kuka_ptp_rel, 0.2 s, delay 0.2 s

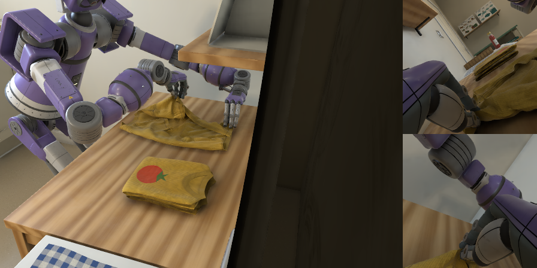R joints 91 25 -68 118 62 -52 10, 406 139 97, 1 35 -94, 23 91 34, 0, tips 15 39 125, 22 49 125, 5 48 126, -12 47 122. L joints 93 32 -59 48 135 -70 -91, 627 112 31, 8 -56 -82, -12 81 -57, 0, tips 15 -38 125, 22 -51 126, 2 -49 126, -13 -47 121. Torso joints 325. Base. Camera 940 -932 592, -32 81 -49, 92 39 3

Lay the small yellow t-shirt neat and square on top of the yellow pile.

R: PTP_REL {A1 0.09, A2 -0.82, A3 -0.39, A4 -0.51, A5 -0.68, A6 -0.46, A7 0.35}
